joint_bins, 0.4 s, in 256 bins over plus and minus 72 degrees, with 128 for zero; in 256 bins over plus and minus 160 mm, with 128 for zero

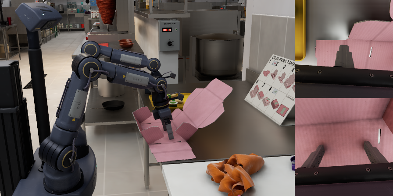R joints -50 35 -31 86 -6 59 21, 504 -38 817, 21 2 -98, 7 -100 0, 90. L joints -15 21 -15 85 -5 63 6, 524 214 847, 21 -18 -96, 7 -98 20, 0. Torso joints 277. Base. Camera 293 -1349 1366, 9 95 -28, 99 -10 -2

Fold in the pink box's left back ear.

128 128 128 128 128 128 128 208 134 151 130 96 131 137 126 0 128 128 128 128
